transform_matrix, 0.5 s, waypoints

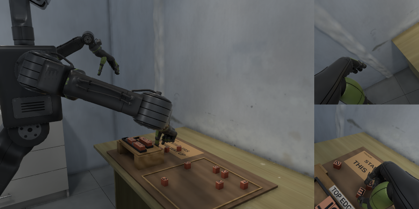R 521 -48 57, -8 34 -94, 93 37 5, 17, tips 15 24 124, 15 69 125, 6 44 74, -10 40 66, -21 39 59. L 462 420 354, -1 0 -100, -100 -9 1, 96, tips 15 12 123, 21 -106 124, 4 -106 125, -13 -107 122, -28 -104 102. Base. Camera -33 -952 462, 50 84 -20, 86 -52 -1
right matrix: -0.368 0.926 -0.083 0.521 0.862 0.373 0.343 -0.048 0.349 0.055 -0.936 0.057; gripper: 0.017; thumb: 0.015 0.024 0.124; index: 0.015 0.069 0.125; middle: 0.006 0.044 0.074; ring: -0.010 0.040 0.066; little: -0.021 0.039 0.059
left matrix: 0.094 -0.996 -0.007 0.462 -0.996 -0.094 0.002 0.420 -0.002 0.007 -1.000 0.354; gripper: 0.096; thumb: 0.015 0.012 0.123; index: 0.021 -0.106 0.124; middle: 0.004 -0.106 0.125; ring: -0.013 -0.107 0.122; little: -0.028 -0.104 0.102
base: 0.000 0.000 0.000

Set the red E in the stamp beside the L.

right matrix: -0.374 0.923 -0.086 0.521 0.860 0.380 0.341 -0.044 0.348 0.054 -0.936 0.044; gripper: 0.018; index: 0.015 0.068 0.125
left matrix: 0.093 -0.996 -0.008 0.462 -0.996 -0.093 0.001 0.419 -0.002 0.008 -1.000 0.354
